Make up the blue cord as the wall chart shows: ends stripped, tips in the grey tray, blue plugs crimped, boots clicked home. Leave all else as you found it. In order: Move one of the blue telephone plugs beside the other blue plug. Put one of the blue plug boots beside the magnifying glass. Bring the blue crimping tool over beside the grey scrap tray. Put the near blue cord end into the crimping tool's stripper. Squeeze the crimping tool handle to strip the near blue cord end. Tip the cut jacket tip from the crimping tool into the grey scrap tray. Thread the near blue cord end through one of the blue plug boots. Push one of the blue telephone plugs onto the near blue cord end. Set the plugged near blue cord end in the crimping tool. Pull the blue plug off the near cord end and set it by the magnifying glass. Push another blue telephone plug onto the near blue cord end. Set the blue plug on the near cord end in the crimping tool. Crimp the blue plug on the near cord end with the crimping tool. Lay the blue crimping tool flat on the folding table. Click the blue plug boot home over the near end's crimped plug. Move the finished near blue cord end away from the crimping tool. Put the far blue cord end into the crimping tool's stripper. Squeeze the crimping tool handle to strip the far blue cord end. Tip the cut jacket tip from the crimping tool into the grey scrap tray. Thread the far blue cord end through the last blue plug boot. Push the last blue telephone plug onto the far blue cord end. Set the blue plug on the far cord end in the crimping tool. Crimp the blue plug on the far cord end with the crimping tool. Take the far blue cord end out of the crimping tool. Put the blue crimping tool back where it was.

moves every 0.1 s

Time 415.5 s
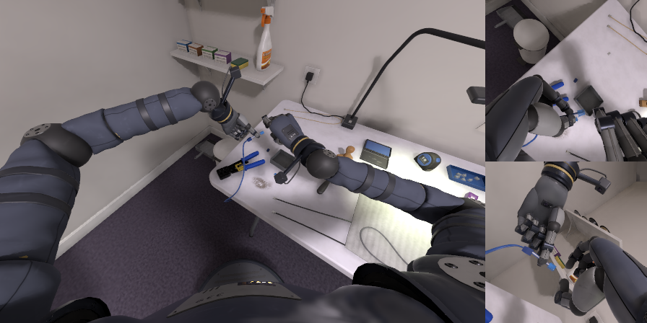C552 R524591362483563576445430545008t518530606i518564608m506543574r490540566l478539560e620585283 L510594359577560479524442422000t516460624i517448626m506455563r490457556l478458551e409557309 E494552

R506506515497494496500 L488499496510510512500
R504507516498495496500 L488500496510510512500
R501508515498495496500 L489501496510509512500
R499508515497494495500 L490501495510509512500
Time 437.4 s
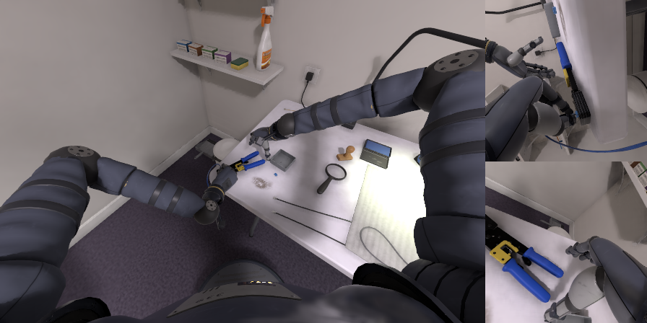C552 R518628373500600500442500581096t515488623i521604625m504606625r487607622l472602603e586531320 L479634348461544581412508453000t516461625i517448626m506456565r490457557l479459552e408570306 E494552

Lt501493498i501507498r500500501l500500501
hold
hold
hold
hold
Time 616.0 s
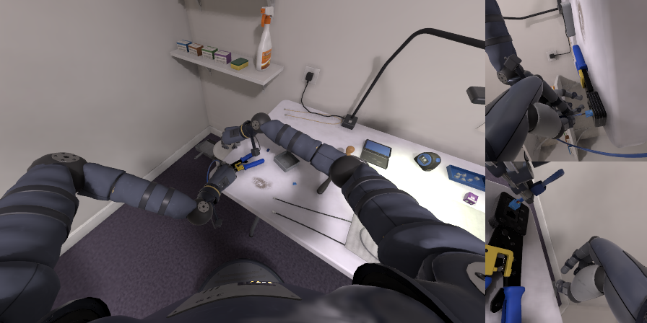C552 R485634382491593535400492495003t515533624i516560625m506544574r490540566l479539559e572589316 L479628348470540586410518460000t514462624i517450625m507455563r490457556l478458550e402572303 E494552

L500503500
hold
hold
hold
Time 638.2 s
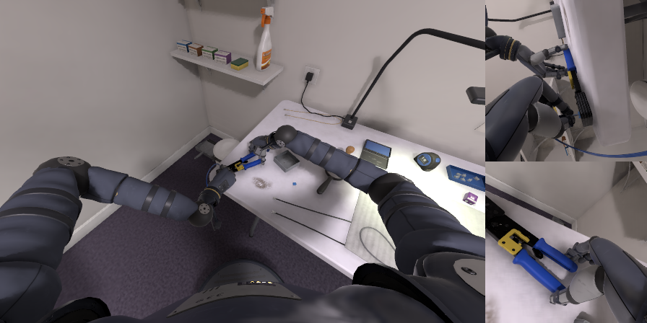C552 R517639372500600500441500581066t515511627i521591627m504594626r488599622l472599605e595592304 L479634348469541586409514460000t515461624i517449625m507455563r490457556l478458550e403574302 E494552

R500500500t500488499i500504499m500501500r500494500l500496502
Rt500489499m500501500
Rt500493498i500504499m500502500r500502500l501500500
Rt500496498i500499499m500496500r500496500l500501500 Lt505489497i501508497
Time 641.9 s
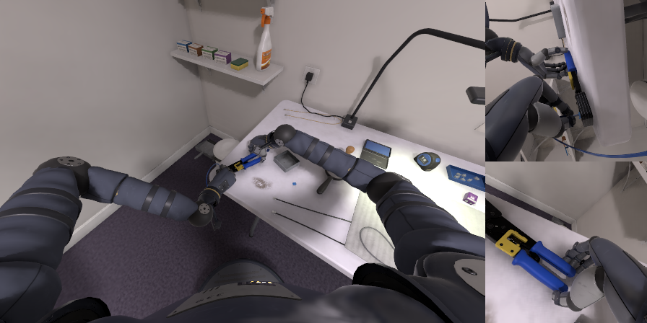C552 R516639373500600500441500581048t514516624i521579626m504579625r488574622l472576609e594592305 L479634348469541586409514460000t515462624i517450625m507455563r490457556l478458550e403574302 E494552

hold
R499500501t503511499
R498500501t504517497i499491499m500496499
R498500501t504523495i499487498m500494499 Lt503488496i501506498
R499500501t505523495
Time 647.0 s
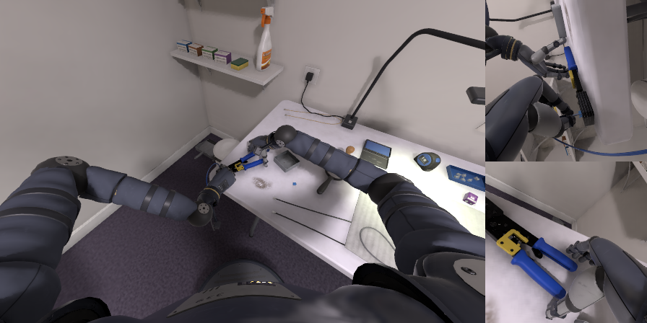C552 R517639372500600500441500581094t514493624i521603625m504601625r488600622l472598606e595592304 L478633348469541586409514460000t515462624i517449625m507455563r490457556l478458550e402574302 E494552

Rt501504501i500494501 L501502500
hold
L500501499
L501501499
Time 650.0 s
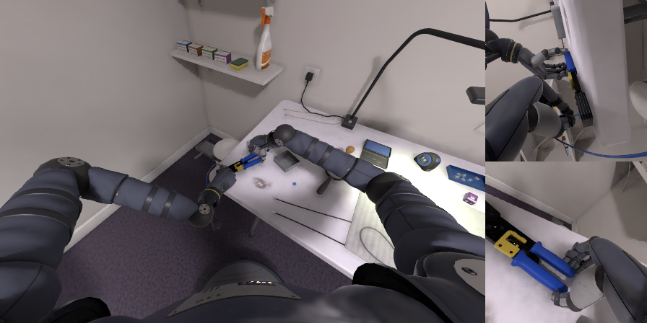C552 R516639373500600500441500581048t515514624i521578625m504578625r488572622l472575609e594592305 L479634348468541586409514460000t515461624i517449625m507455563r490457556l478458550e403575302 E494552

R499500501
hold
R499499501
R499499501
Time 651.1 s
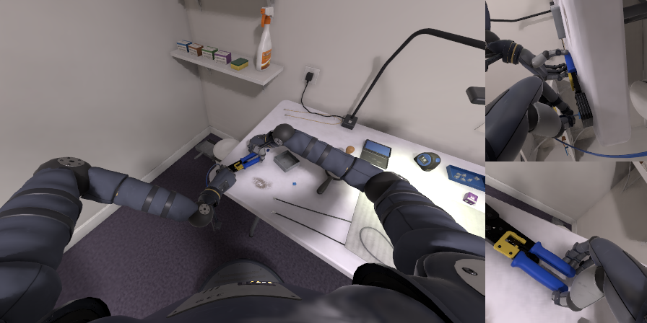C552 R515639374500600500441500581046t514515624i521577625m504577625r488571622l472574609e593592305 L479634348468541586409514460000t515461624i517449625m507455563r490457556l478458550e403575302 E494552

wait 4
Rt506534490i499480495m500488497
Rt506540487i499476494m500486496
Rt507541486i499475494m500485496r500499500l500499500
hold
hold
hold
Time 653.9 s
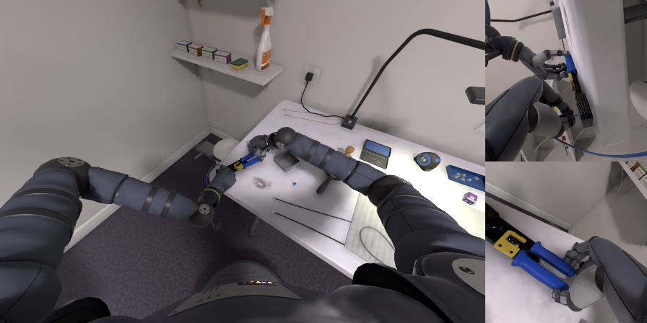C552 R515639374496600505441494580044t515518624i521577626m504577625r488570622l472571609e595594303 L479634348468541586409514460000t514461624i517449625m507455563r490457556l478458550e403575302 E494552

hold
R500505500 Lt505489496
R500507500
R500508500
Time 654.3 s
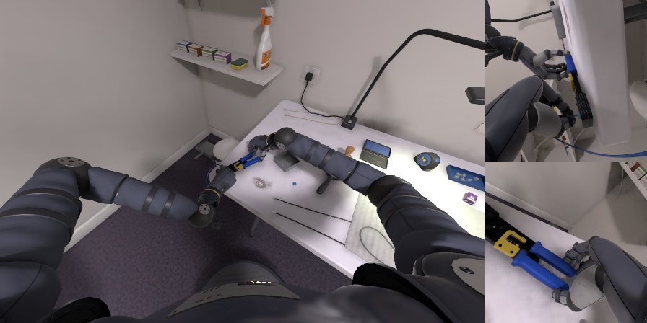C552 R515639374496600505441493580044t515518624i521577626m504577625r488570622l472571609e595594304 L479634348468541586409514460000t515461624i517449625m507455563r490457556l478458550e403575302 E494552

R500509500
R500509500
hold
hold
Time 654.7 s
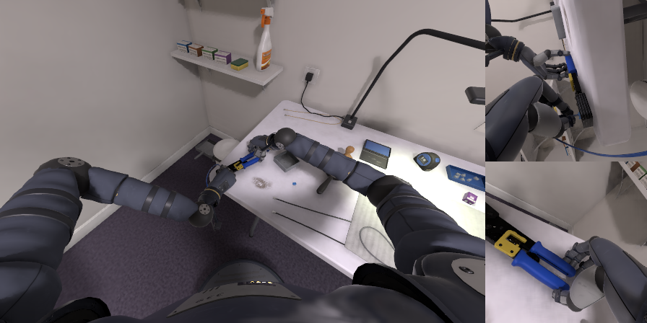C552 R515639374496600505441493580044t515518624i521577626m504577625r488570622l472571609e595594304 L479634348468541586409514460000t515461624i517449625m507455563r490457556l478458550e403575302 E494552

R500510500500501500500
R500512500
R500514500
R500515500
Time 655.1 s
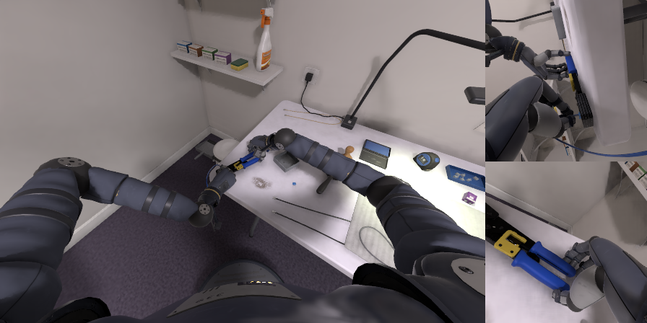C552 R515640375496600506441493580044t515518624i521577625m504577625r488570622l472571609e595594304 L479634348468541586409514460000t515461624i517449625m507455563r490457556l478458550e403575303 E494552

R501517500
R501519500
hold
hold
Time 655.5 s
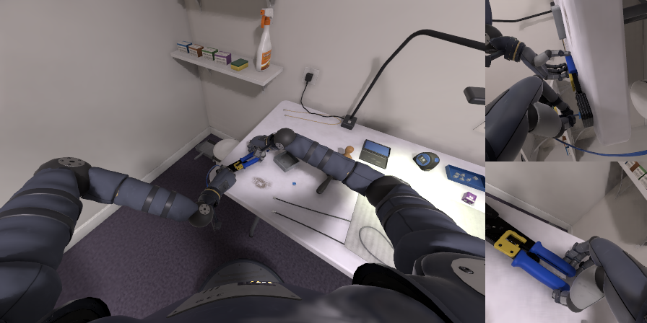C552 R515640375496600506441493580044t515517624i521577625m504577625r488570622l472571609e595594304 L479634348468541586409514460000t516461624i517449625m507455563r490457556l478458550e403575303 E494552

hold
R501519499 L500502503
R502519498 Le502498502
R503519497
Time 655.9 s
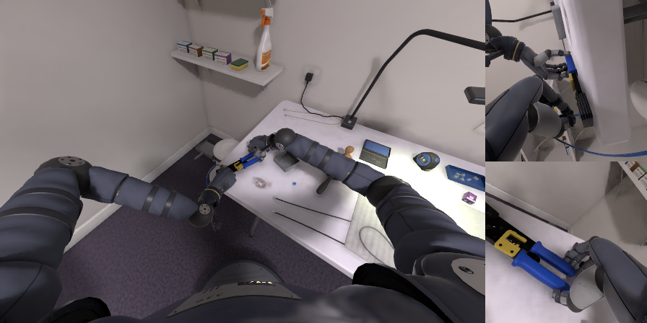C552 R515639375496600506441493580044t515518624i521577625m504577625r488570622l472571609e595594304 L479634348469541586409514460000t516461624i517449625m507455563r490457556l478458550e403574303 E494552

R503519496
R503519496
R504519495
hold
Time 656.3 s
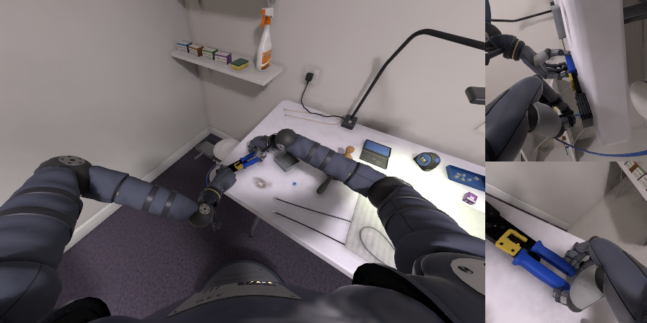C552 R516639374496600506441492580044t515519623i521578626m504578625r488570622l472571609e596594303 L479634348469541586409514460000t516461624i517449625m507455563r490457556l478458550e403574303 E494552

hold
hold
R503519495
R504519494
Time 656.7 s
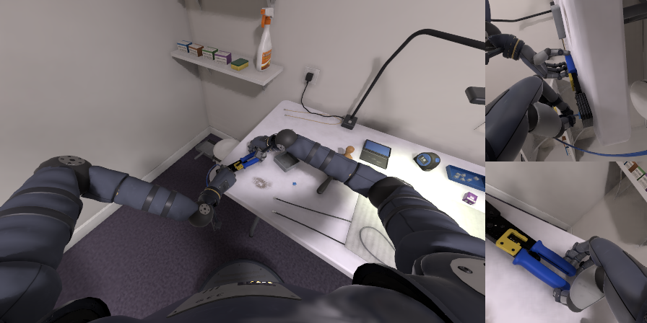C552 R516640374496600507441492580043t515520623i521579626m504579625r487571622l472571609e596594303 L479634348469541586409514460000t516461624i517449625m507455563r490457556l478458550e403574303 E494552

R505520494
R505520493
R505520493
R505520493
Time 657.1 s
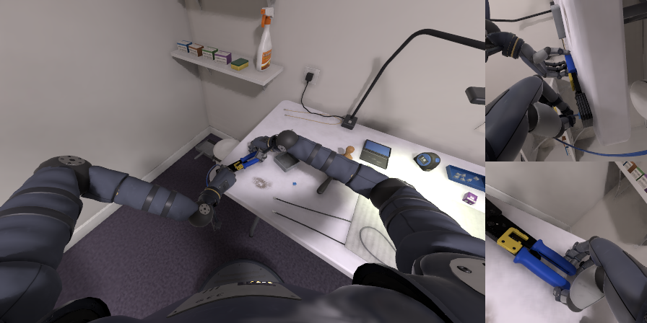C552 R516640373495600507441491580043t516522623i521581626m504580626r487571622l472571609e597595302 L479634348469541586409514460000t515461624i517449625m507455563r490457556l478458550e403574303 E494552

R506521492
R506521492
hold
hold
hold
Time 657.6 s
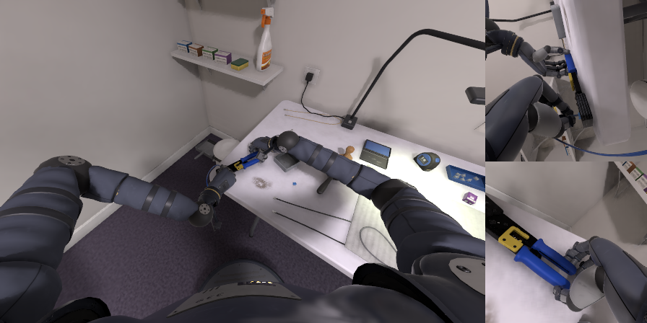C552 R517640373495600508441491580043t516523622i521582626m504581626r487571622l472571609e598595301 L479634348469541586409514460000t515461624i517449625m507455563r490457556l478458550e403574303 E494552

R504523494
R504525494
R504526494
R504528494
R504530494 Lt502489496
R505531494
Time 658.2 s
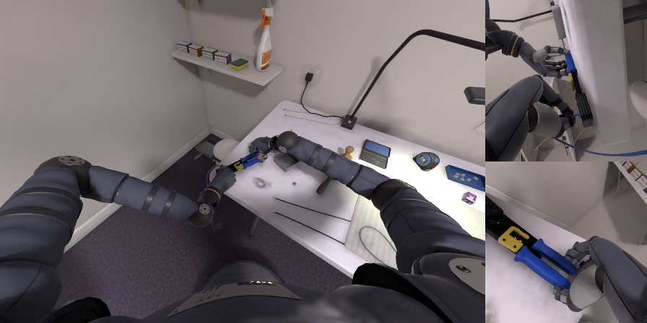C552 R517640373495600508441491580043t516523622i521582626m504581626r487571622l472571609e597595302 L479634348469541586409514460000t515461624i517449625m507455563r490457556l478458550e403574304 E494552

R505532493
R506532492
R506532491
R507531491
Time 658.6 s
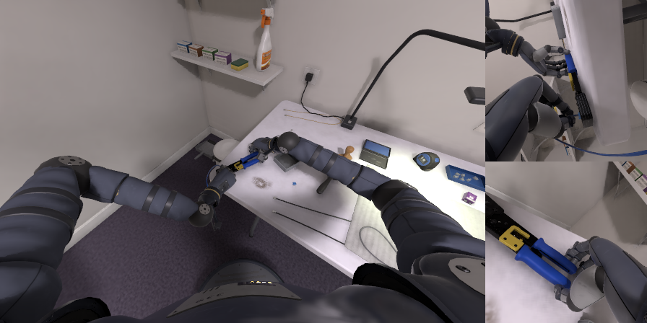C552 R517640373494600508441490580043t516525622i521584626m504583626r487571622l472571609e598595301 L479634348469541586409514460000t515461624i517449625m507455563r490457556l478458550e403574304 E494552

R507531491
R507531490
R507531490
R507531490
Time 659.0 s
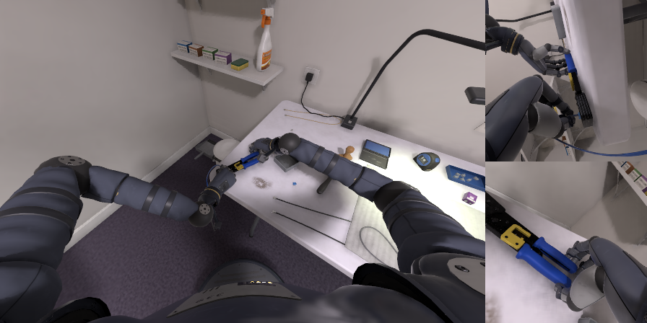C552 R518640372494599509441489580043t516527621i521586626m504585626r487570622l472571609e599595300 L479634348469541586409514460000t515461624i517449625m507455563r490457556l478458550e403574303 E494552

R507530490
hold
R506530491
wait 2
R507530490
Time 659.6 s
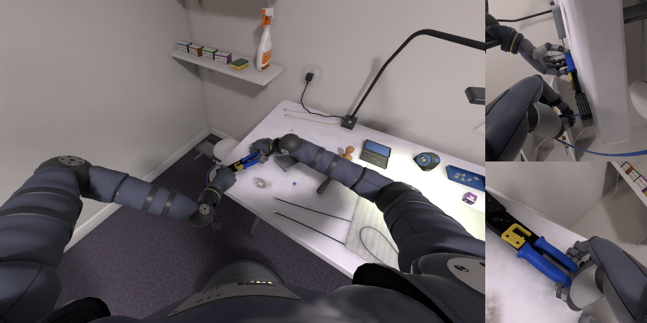C552 R518640372494599509441489580042t517529620i521587626m504586626r487570622l472571609e599595300 L479634348469541586409514460000t515461624i517449625m507455563r490457556l478458550e403574303 E494552

hold
R508530489
R508530488
R508530488
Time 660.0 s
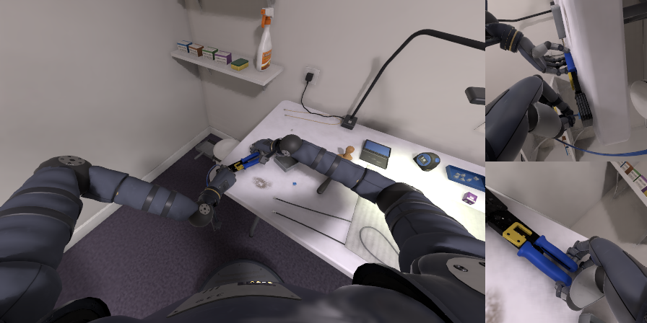C552 R519640371494599509441489580042t517530620i521588626m503587626r488570622l472571609e600595299 L479634348469541586410514460000t515461624i517449625m507455563r490457556l478458550e403574303 E494552

R508530489
R508530489
R508530489
R508530489
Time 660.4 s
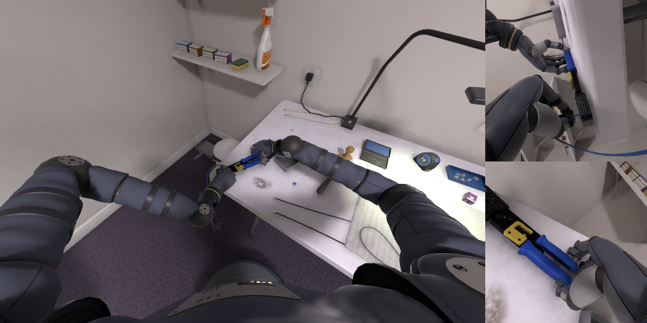C552 R519640370493599509442489580042t518531620i521589625m503587626r488570622l472571609e601595298 L479634348469541586409514460000t515461624i517449625m507455563r490457556l478458550e403574303 E494552

hold
Lt504489496i501508497
hold
hold
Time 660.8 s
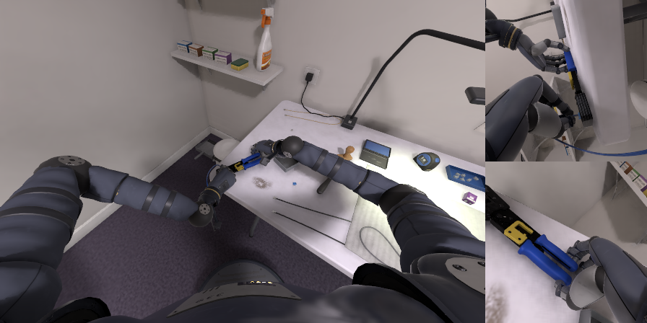C552 R519641370493599509442489580042t519531619i521589625m503587626r488570622l472571609e602595298 L479634348469541586409514460000t515462624i517450625m507455563r490457556l478458550e403574303 E494552

hold
R505526493
R503523495494501496500
R502519497494501496500
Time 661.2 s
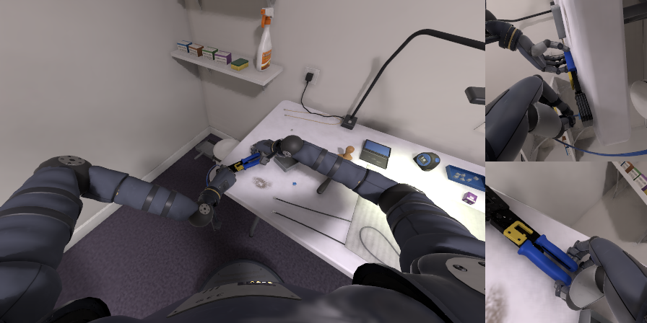C552 R519640370494600508442490581042t519530620i521589625m503587626r488569622l472571609e601595299 L479634348469541586409514460000t515462624i517450625m507455563r490457556l478458550e403574303 E494552

R501516499495501496500
R500513500
R500510501496501497500
R499507502496501497500e494496507
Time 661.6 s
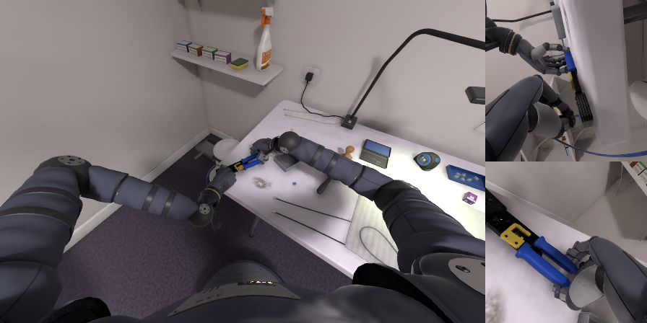C552 R518640370497600504443495582043t519525623i521584626m504583626r488569622l472571609e598595301 L479634348469541586409514460000t515462624i517450625m507455563r490457556l478458550e403574303 E494552

R498504503496501497500i499469494m501480495
R497500504t503535486i499471494 Lt504488496i501506498
R497498504498501498500i499473495m500484496
R498498503r500499500
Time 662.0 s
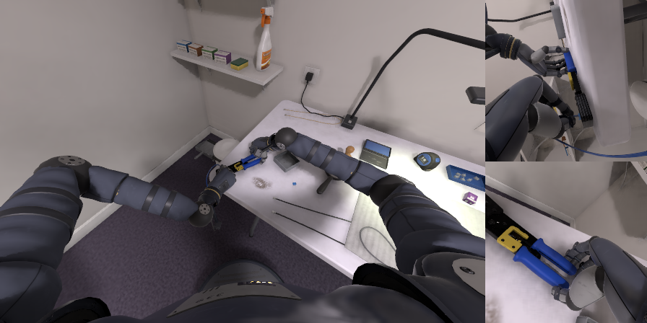C552 R517639371500600500443499582044t518521624i521581626m504580626r488569622l472571609e596593303 L479634348468541586409514460000t515462624i517450625m507455563r490457556l478458550e403574302 E494552

Rt505538485
Rr500498500
hold
hold
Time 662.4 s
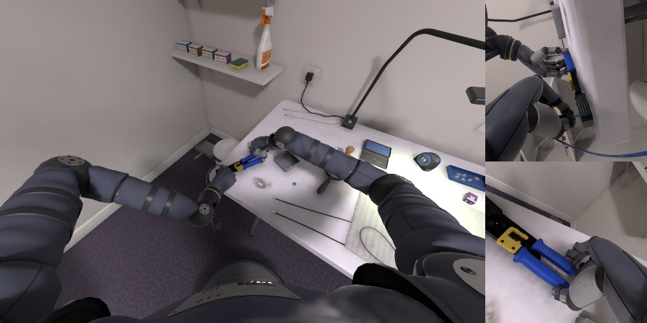C552 R517639372500600500443500582044t517521624i521580626m503580626r487567622l472571609e595593304 L479634348468541586409514460000t515462624i517450625m507455563r490457556l478458550e403574302 E494552

R500500500t503520495i499487499m500492499
R501500498t500501500i500499500m500499500r500501500
R502500497t500499500i500501500m500501500r500502500l500502500
R502500497t500499500i500502500m500503500r500504500l500503500
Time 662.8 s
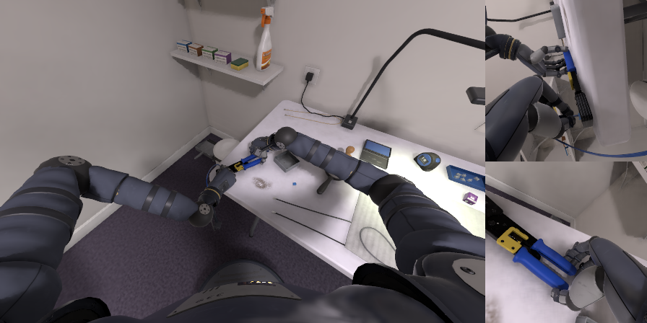C552 R517639371500600500443500582049t518517624i521583626m503582626r487568622l472572609e596593303 L479634348469541586409514460000t515462624i517450625m507455563r490457556l478458550e403574302 E494552

R502500498t500499500i500503500m500503500r500505500l500505500
R502500498t499492499i500506499m500506499r500511500l500512500
Rt497483499i500514499m500514498r501521500l500520498 L500501500
Rt496476499i500519498m501521498r501532498l500520496
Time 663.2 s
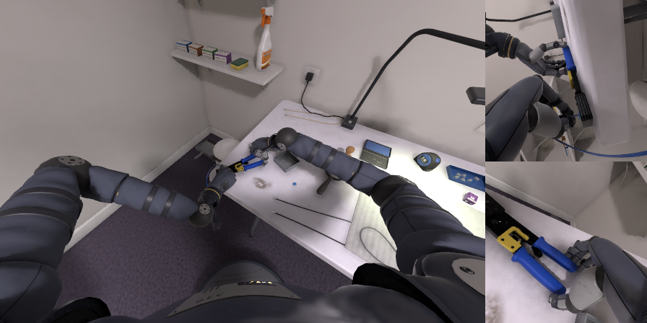C552 R518639370500600500444500583070t517506624i521593625m503592626r487581622l472587609e597593303 L479634348469541586409514460000t515462624i517450625m507455563r490457556l478458550e403574302 E494552

Rt497484500i500513499m501516499r501525497
Rt499496500i500501500m501502500r500508499
Rt500504500i500493501m500493500r500497501
Ri500494501
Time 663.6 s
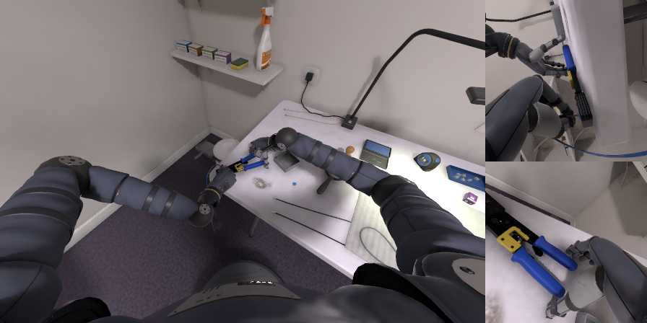C552 R518639370500600500444500583093t515493624i521601625m504602625r488602621l472598605e597593303 L479634348469541586409514460000t515462624i517450625m507455563r490457556l478458550e403574302 E494552

Rt500502500i500497500r500497501
Lt504483494i502512496r500500501l500500501
R500500500 L499501500t505479491i503516493
hold
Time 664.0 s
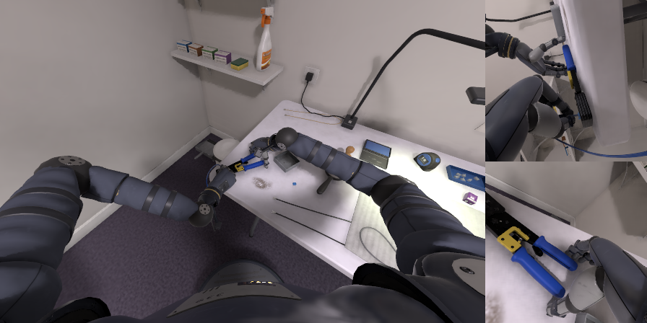C552 R518639370500600500444500583088t515495624i521598625m504599625r488599622l472599605e597593303 L479634348468541586409514460000t515461623i517449625m507455563r490457556l478458551e403574302 E494552

Lt505480492i503518492r500500499
hold
hold
hold
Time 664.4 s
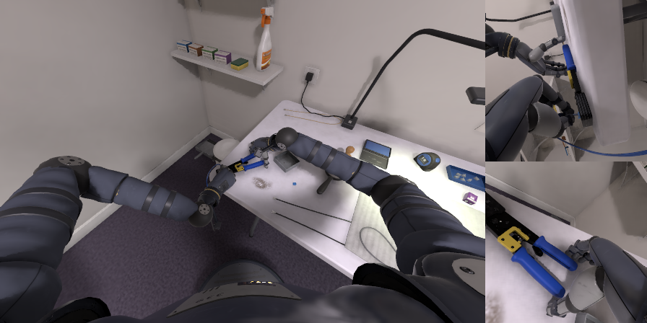C552 R518639370500600500444500583088t515495624i521598625m504599625r488599622l472599605e597593303 L478634348469541586409514460000t515459623i519448626m507455563r490457556l478458551e403574302 E494552

hold
Lt505482493i502520491
L500502500
L500503500
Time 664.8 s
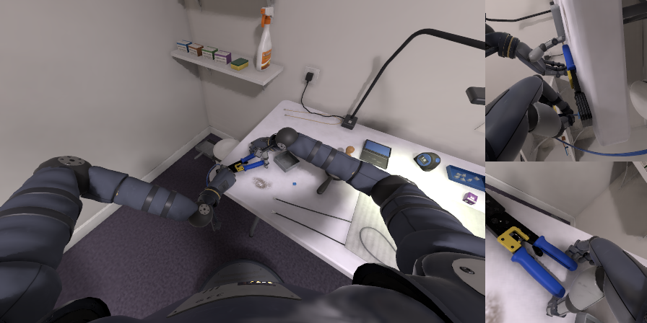C552 R518639370500600500444500583088t515495624i521598625m504599625r488599622l472599605e597593303 L478634348469541586409514460000t515460623i517449626m507455563r490457556l478458551e403574302 E494552

Li504519492
L500503500
hold
L500503500
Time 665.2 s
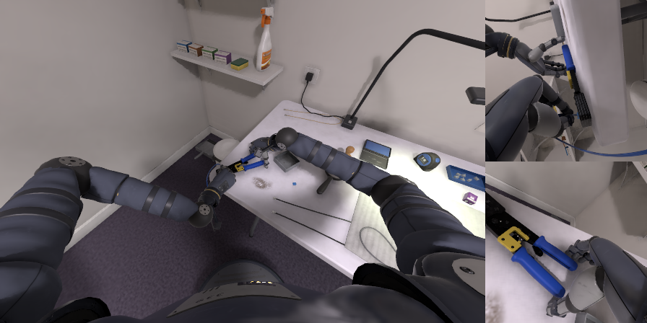C552 R518639370500600500444500583088t515495624i521598625m504599625r488599622l472599605e597593303 L478634348469541586409514460000t514459623i516448626m507455563r490457556l478458551e403575302 E494552

hold
hold
L500501500
L500500500
L500499500
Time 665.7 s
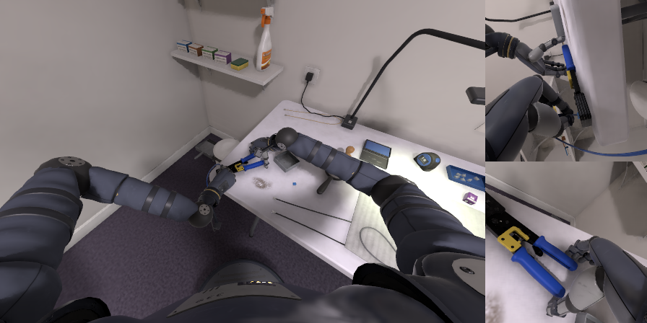C552 R518639370500600500444500583088t515495624i521598625m504599625r488599622l472599605e597593303 L478634348469541586409514460000t514459623i516448626m507455563r490457556l478458551e403574302 E494552

L500498500
L500498501
L500497501
L500497500
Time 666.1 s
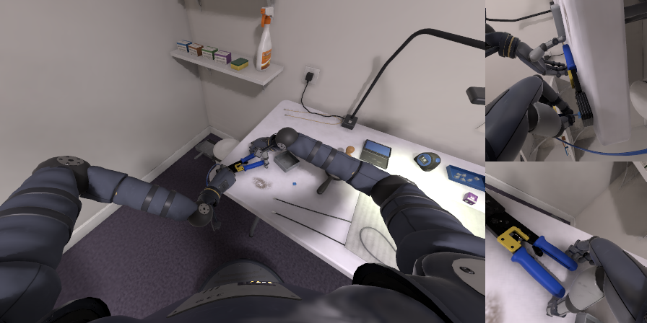C552 R518639370500600500444500583088t515495624i521598625m504599625r488599622l472599605e597593303 L478633348469541586409514460000t515460624i516448626m507455563r490457556l478458551e403574302 E494552

L501497500
hold
hold
hold
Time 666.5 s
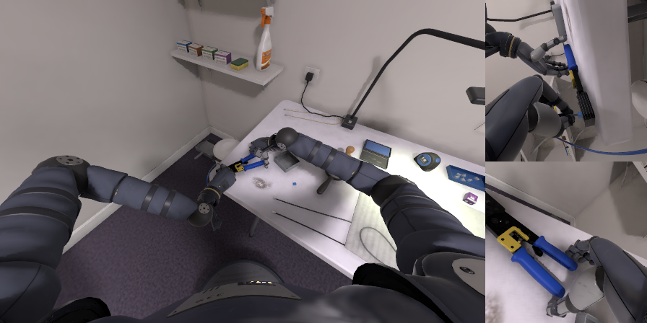C552 R518639370500600500444500583088t515495624i521598625m504599625r488599622l472599605e597593303 L479633348468541586409514460000t515460624i516448626m507455563r490457556l478458551e403574302 E494552

hold
R500490500
R500480500
R500472500
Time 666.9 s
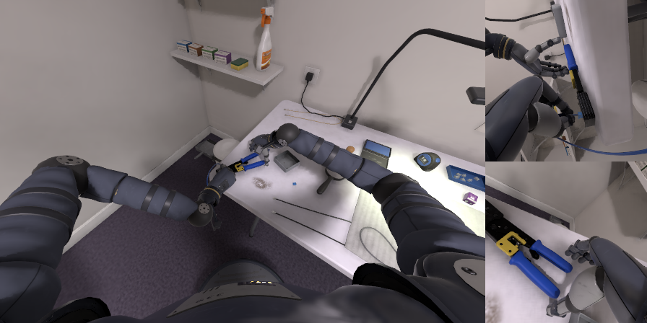C552 R518634370500600500444500583088t515495624i521598625m504599625r488599622l472599605e597591303 L479633348469541586409514460000t515460624i517448626m507455563r490457556l478458551e403574302 E494552

R500470500
R500480500
hold
hold
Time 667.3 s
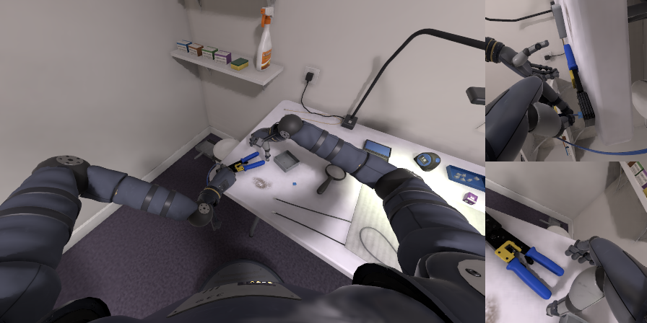C552 R518627370500600500444500583088t515495624i521598625m504599625r488599622l472599605e598588305 L479633348469541586409514460000t515460624i517448626m507455563r490457556l478458551e403574302 E494552

R501500500
hold
Rt500499500i499501500m500493500r500499500
Rt500497500i497504500m500473493r499481498l501492503
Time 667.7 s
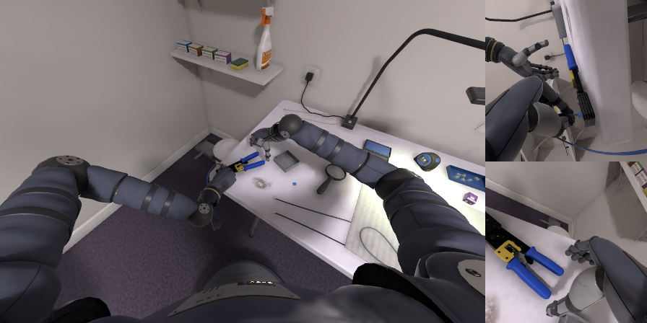C552 R518627370500600500444500583086t515495624i520599625m504594625r488597622l472598605e598588305 L479633348469541586409514460000t515460624i517448626m507455563r490457556l478458551e403574302 E494552

Rt500495499i495506499m501452472r500452482l503470503
Rt501494499i496505499m502457456r502447457l507444483
Ri497503499m502477462r503467453l506452459
Rm501494483r502490469l503477454
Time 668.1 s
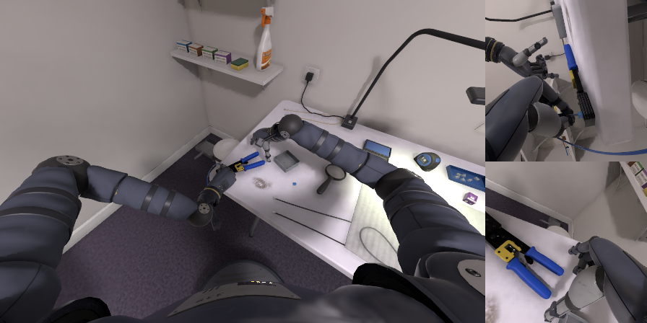C552 R518627370500600500444500583071t515488623i515605624m506544579r490540575l478538577e598588305 L479633348469541586409514460000t515460624i517448626m507455563r490457556l478458551e403574302 E494552

Rm500498493l501498474
Rm500499496l501501494
R498500501500498500500t500504501i500496501m500500497r500501496l500501497
R491499503503493500500t500511502i500489502
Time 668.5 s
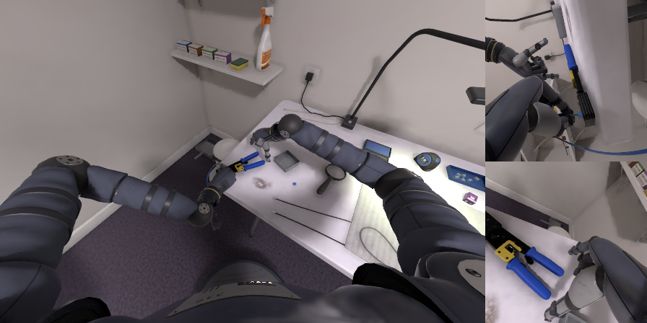C552 R517627370500600501442500581067t516491624i515602625m506543575r490540567l479539561e598588305 L479633348469541586409514460000t515460624i517448626m507455563r490457556l478458551e403574302 E494552

R483498505505487499500t499512501i500487501
R479498506506484498500t499512500i500487500
R478497507507484498500t500510500i500489500
R479498507506484499500t500511500i500488500
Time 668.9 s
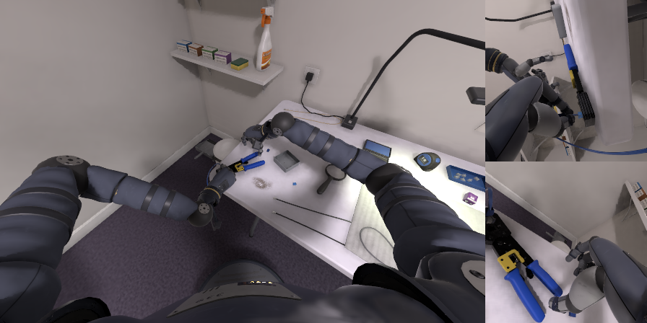C552 R509626373502599510424495565043t515506625i515585625m506544575r490540566l478539560e593588308 L479633348468541586409514460000t515460624i517448626m507455563r490457556l478458551e403574302 E494552

R479499507506483499500t500512500i500488500
R479500507506483499500t500510500i500488500
R479500507507484499500t500509500i500488500
R479501507507484499500t500509500i500489500
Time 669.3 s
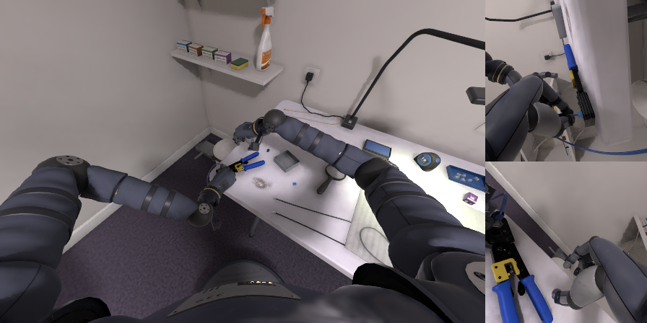C552 R499626377500598520410491544022t515519625i515570626m506544575r490540566l478539560e587587312 L479633348468541586409514460000t515460624i517448626m507455563r490457556l478458551e403574302 E494552

R480503507506484499500t500509500i500495500
R481504507506484499500t500500499i500498500 L499499500
R480505507507484499500t501510498i502488497m500500498r500500499l500500499
R481509506507484499500t500503500i500498500m500500499r500499500l500499500 L499498499
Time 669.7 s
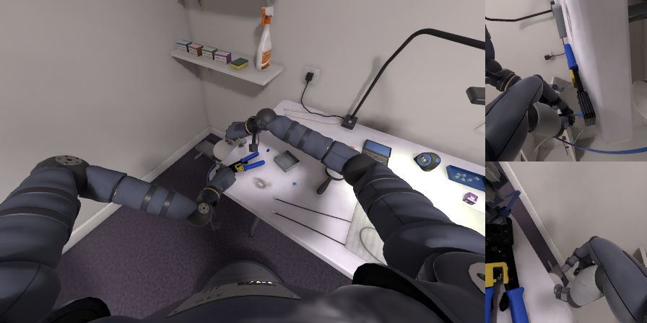C552 R490628381496596528402490519009t515528624i516560624m506544573r490540566l478539559e579587315 L478633348469541586409514460000t515460624i516448626m507455563r490457556l478458551e402573302 E494552

R484512505506484499500t500503500m500500501
R489516503506484498500t500503499i500498499m500500501r499500500l501500500 L500498500
R492518502506485499500t501516495i502484494m500500498r500501498l501501498
R496512501504490500500t500500501i499502501m500500499r500501500l501500500
